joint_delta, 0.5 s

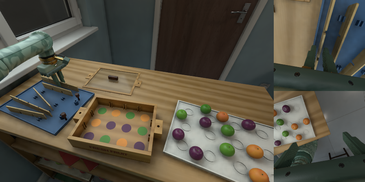R joints 136 52 -100 76 -131 143 148, 542 -384 303, 0 0 -100, 0 -100 0, 110. L joints 87 67 -72 51 117 -106 110, 515 633 37, 0 0 -100, -100 -7 0, 18. Torso joints 215. Base. Head 26 41. Camera 198 37 456, 68 33 -66, 44 -90 0

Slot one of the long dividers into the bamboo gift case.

L501500498502496499503482 B500500500
